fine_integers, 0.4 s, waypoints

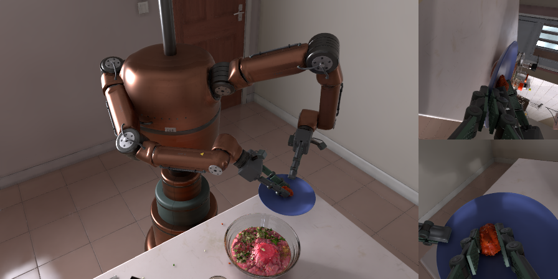R 297 526 115, -8 80 -59, 99 10 0, 28. L 207 551 109, 91 -11 -41, 40 -5 91, 4. Camera 1181 533 947, -77 -25 -59, -29 96 -2
29678,52628,11539,-15614,-17275,-7852,2762,20711,55058,10855,15835,13988,9137,364

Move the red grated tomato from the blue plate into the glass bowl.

29712,52602,12876,-15621,-17284,-7854,2720,20674,55048,10988,15719,13880,9223,29
